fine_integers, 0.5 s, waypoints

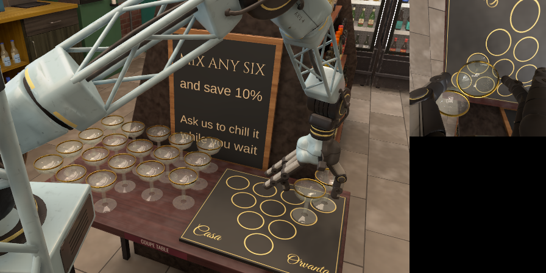R 493 -622 105, 2 1 -100, 19 98 1, 113, tips 0 -72 176, 30 121 160, 0 64 178, -30 121 160. Base. Camera -348 -346 721, 88 3 -48, 4 -100 2
49252,-62169,10497,2928,31063,128,11311,0,-7218,17630,3034,12092,16046,0,6424,17821,-3034,12094,16044,0,0,0

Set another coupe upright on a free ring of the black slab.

49314,-61389,16596,2797,31081,128,10290,0,-6551,17627,3034,12477,15705,0,6082,17823,-3034,12480,15703,11,0,-1
